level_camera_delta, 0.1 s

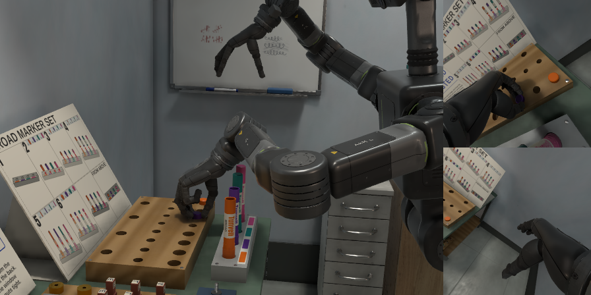R 56 190 1594, 0 100 0, -100 0 8, 96, tips 15 -12 123, 21 106 124, 4 106 125, -13 107 122, -28 104 102. L -44 467 1245, 0 100 0, 99 0 -14, 14, tips 15 -31 124, 24 -60 125, 6 -60 125, -10 -40 64, -21 -40 58. Base. Camera 481, 1 24 97, 100 -3 0

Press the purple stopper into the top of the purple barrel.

R500500500500500500500 L500496500500500500486t501483495i498509497m500510496r500500497l501500498 B500500500
